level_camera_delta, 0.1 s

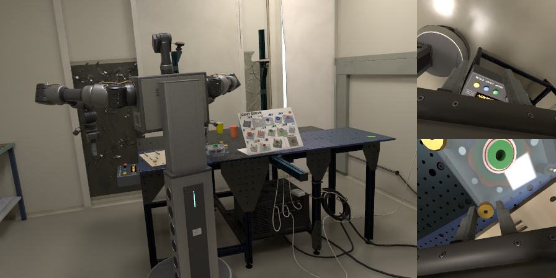R -55 499 2257, 0 100 0, -10 0 -99, 33. L -693 426 1882, 2 100 0, -44 1 90, 60. Base. Camera 574, -1 20 98, 100 7 0

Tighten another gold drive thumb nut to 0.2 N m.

R500499500500443500500 L500500500 B500500500
